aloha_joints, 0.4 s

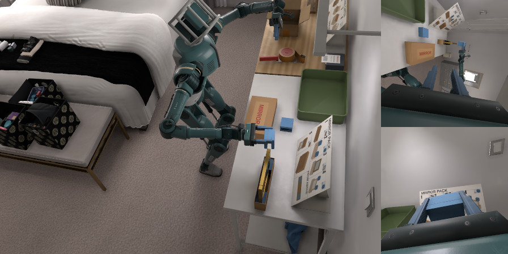R joints 121 100 -131 111 -58 -12 -45, 522 -468 1116, 100 9 2, 9 -99 7, 69. L joints 65 62 -43 96 -46 76 -153, 462 200 1171, 6 -91 -41, -14 -42 90, 34. Torso joints 411. Base. Camera 635 -1440 2491, -29 55 -78, 95 27 -17
[1.129, 1.082, -0.747, 1.680, -0.804, 1.321, -2.667, 0.31, 2.107, 1.749, -2.282, 1.938, -1.004, -0.210, -0.780, 0.63, 0.411, 0.000, 0.000, 0.000]

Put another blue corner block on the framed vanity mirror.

[1.129, 1.082, -0.746, 1.681, -0.804, 1.321, -2.667, 0.31, 1.832, 1.670, -2.226, 1.944, -0.971, -0.471, -0.720, 0.54, 0.410, 0.000, 0.000, 0.000]
